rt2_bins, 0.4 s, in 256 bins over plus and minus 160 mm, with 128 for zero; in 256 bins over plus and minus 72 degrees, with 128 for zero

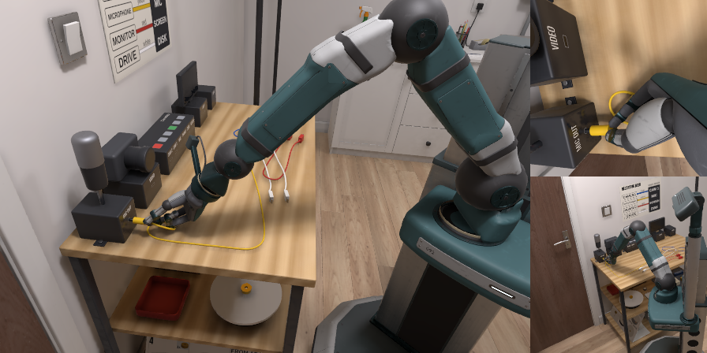R 526 -466 40, 86 -42 -30, -41 -19 -89, 0, tips 12 38 124, 16 54 124, 6 44 67. Base. Camera 750 77 525, -60 -58 -55, -72 69 5

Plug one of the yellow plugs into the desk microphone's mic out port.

0 133 122 128 128 128 128 255 128 125 129 127 131 129 128 129 127 128 128 128
